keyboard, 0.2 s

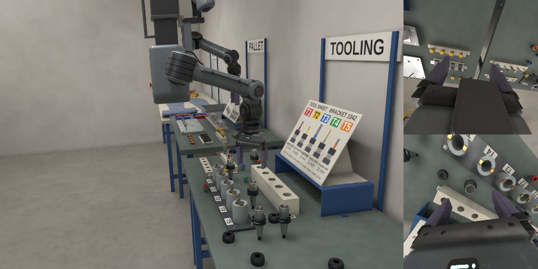R 173 428 1192, 0 100 0, -80 0 60, 94. L 198 321 2064, 0 100 0, 16 0 -99, 94. Base. Camera 1446, -1 25 97, 100 5 0

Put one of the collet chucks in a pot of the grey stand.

-
